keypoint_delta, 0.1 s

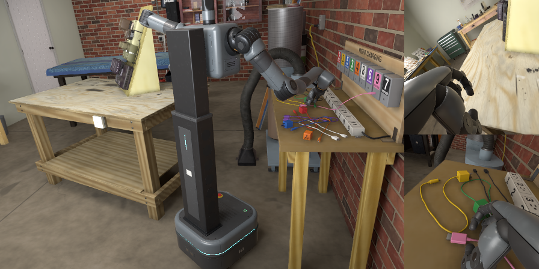R 592 568 1684, -42 90 8, 38 9 92, 15, tips 17 24 107, 26 68 109, 6 44 75, -13 41 67. L -209 377 2017, -15 98 10, 98 14 10, 14, tips 17 -25 108, 26 -67 109, 6 -44 75, -13 -40 66. Base. Camera 1438, -3 39 92, 100 8 0

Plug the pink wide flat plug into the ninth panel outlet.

R498499498499500496502500504t500500500i500500500m500500501r500500500 L500500500495499499504500500t500500500i500500500m500499500r500500500 B500500500
